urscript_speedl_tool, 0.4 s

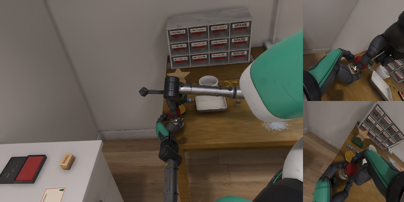R -18 687 778, -1 100 0, 14 0 99, 38, tips 10 18 124, 24 70 125, 6 70 125, -10 43 56, -22 42 51. L -22 723 766, 56 26 79, 81 1 -58, 46, tips 16 -18 124, 25 -79 126, 6 -79 126, -10 -43 56, -22 -42 51. Camera 771, -10 62 78, 99 16 0

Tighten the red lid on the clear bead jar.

speedl(in_tool([-0.001, 0.001, 0.000, -0.01, 0.01, 0.21]), a=5) # right
rq_move(195) # right
set_thumb([0.000, 0.000, 0.000]) # right
set_index([0.000, 0.000, 0.000]) # right
set_middle([0.000, 0.000, 0.000]) # right
set_ring([0.000, 0.000, 0.000]) # right
set_little([0.000, 0.000, 0.000]) # right
speedl(in_tool([0.000, 0.000, 0.000, 0.00, 0.00, 0.00]), a=5) # left
rq_move(171) # left
set_thumb([0.000, 0.000, 0.000]) # left
set_index([0.000, 0.000, 0.000]) # left
set_middle([0.000, 0.000, 0.000]) # left
set_ring([0.000, 0.000, 0.000]) # left
set_little([0.000, 0.000, 0.000]) # left
